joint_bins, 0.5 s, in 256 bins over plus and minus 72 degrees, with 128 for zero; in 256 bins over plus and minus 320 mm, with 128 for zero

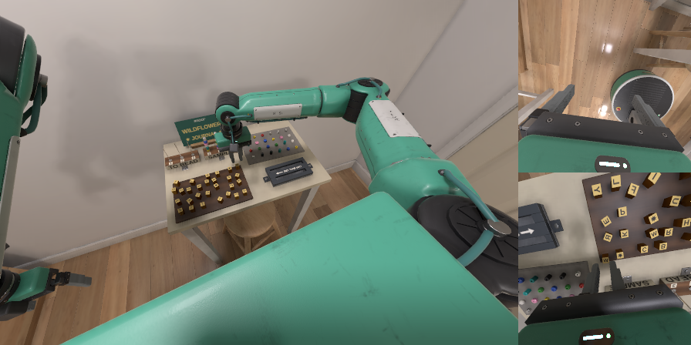R joints 83 36 -90 106 -97 88 -106, 552 -133 70, 0 -1 -100, 8 100 -1, 20. L joints 116 -14 134 135 97 47 67, 344 420 33, 0 0 -100, 0 -100 0, 110. Torso joints 559. Base. Head -24 53. Camera 122 -31 561, 54 -25 -80, -41 -91 0

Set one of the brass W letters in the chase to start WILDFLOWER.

124 127 126 126 124 124 130 46 128 128 128 128 128 128 128 255 128 128 128 128 128 128
